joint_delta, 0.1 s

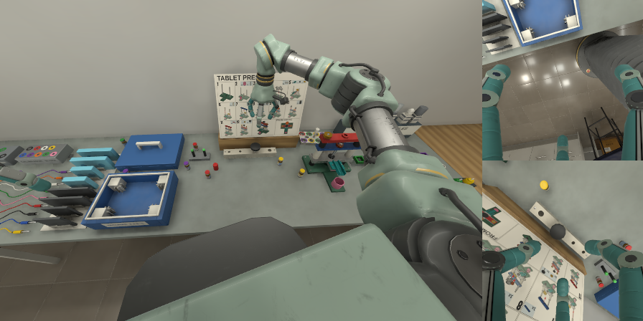R joints 90 36 -85 70 -131 117 86, 604 -277 266, 0 0 -100, 2 100 0, 67, tips 0 -42 147, 36 21 147, -36 21 147. L joints 131 67 -95 122 -111 139 -83, 328 330 451, 0 0 -100, 0 -100 0, 142, tips 0 82 147, 71 -41 147, -71 -41 147. Torso joints 471. Base. Camera 98 -23 681, 59 -20 -78, -31 -95 0

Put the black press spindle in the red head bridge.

R464488499470503454455501t500500500i500500500m501500500 L500499500500500500501500 B500500500
